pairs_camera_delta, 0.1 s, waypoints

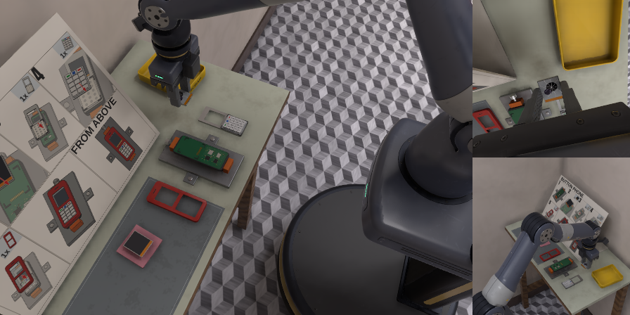R -116 -133 806, -2 51 86, 40 -78 47, 33. Base. Camera 698, 3 -51 -86

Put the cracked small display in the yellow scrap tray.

position x=-17 y=-56 z=+37 rotation rx=+0.3 ry=-0.6 rz=-0.2 grip=-9 | base forward=+0 left=+0 turn_left=+0.0
